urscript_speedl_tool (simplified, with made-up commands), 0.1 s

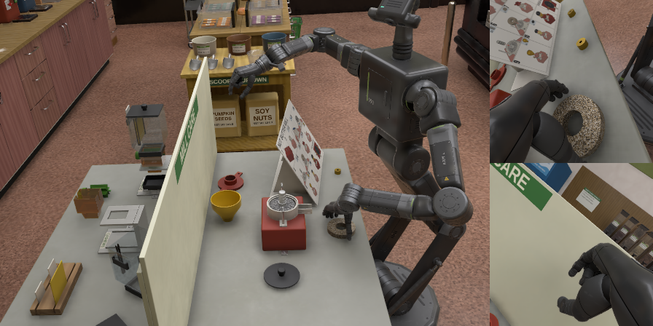R -83 772 1873, -46 87 -20, -80 -50 -34, 22, tips 15 21 124, 15 73 125, 7 43 74, -10 40 66, -22 39 60. L 269 1117 1438, 0 100 0, 22 0 -98, 96, tips 15 20 119, 21 -114 119, 4 -115 121, -12 -115 117, -28 -109 99. Base. Camera 1133, -3 50 86, 100 7 0

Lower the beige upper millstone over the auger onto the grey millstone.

right: speedl(in_tool([0.000, 0.000, 0.000, 0.00, 0.00, 0.00]), a=5)
right: rq_move(196)
right: set_thumb([0.000, 0.000, 0.000])
right: set_index([0.000, 0.000, 0.000])
right: set_middle([0.000, 0.000, 0.000])
right: set_ring([0.000, 0.000, 0.000])
right: set_little([0.000, 0.000, 0.000])
left: speedl(in_tool([0.000, 0.000, 0.000, 0.00, 0.00, 0.00]), a=5)
left: rq_move(0)
left: set_thumb([0.000, 0.000, 0.000])
left: set_index([0.000, 0.000, 0.000])
left: set_middle([0.000, 0.000, 0.000])
left: set_ring([0.000, 0.000, 0.000])
left: set_little([0.000, 0.000, 0.000])
set_base([0.000, 0.000, 0.00])
